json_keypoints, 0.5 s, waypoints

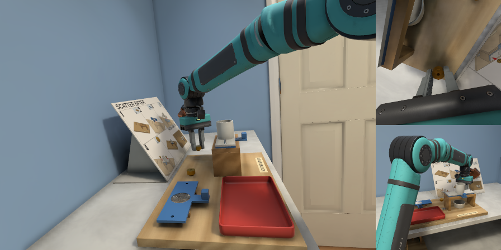R 849 51 64, 0 0 -100, -3 100 0, 25. Camera 162 400 279, 90 -41 -16, -43 -90 -10
{"arm": {"points": [849.7, 51.0, 184.5, 849.9, 28.4, 64.5, 848.5, 73.6, 64.5]}}

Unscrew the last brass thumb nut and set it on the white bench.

{"arm": {"points": [848.7, 50.2, 156.1, 849.2, 32.7, 36.1, 848.1, 67.9, 36.1]}}
